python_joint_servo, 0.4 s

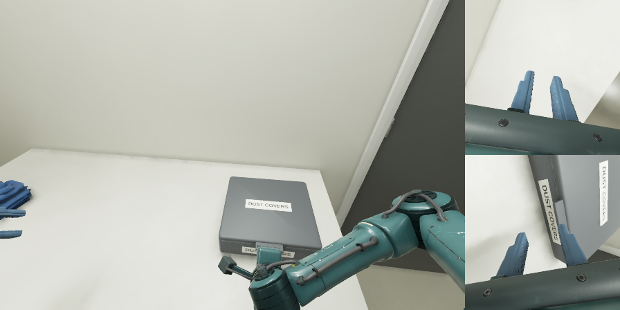R joints 62 36 -107 131 17 -101 30, 360 -146 933, 59 -19 -78, 74 -26 62, 42. L joints -3 72 19 125 90 -72 -67, 419 316 1144, 51 -42 -75, -83 0 -56, 24. Torso joints 503. Base. Head -11 34. Camera 116 -18 1449, 81 -16 -57, -20 -98 0
right.servo_j([1.085, 0.637, -1.863, 2.290, 0.298, -1.761, 0.516])
right.gripper.move(0.042)
left.servo_j([-0.058, 1.249, 0.335, 2.186, 1.562, -1.263, -1.169])
left.gripper.move(0.024)
torso.move(0.503)
base.move(0.000, 0.000, 0.000)
head.move(-0.201, 0.601)

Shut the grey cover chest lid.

right.servo_j([1.116, 0.611, -1.724, 2.323, 0.546, -1.776, 0.479])
head.move(-0.203, 0.604)
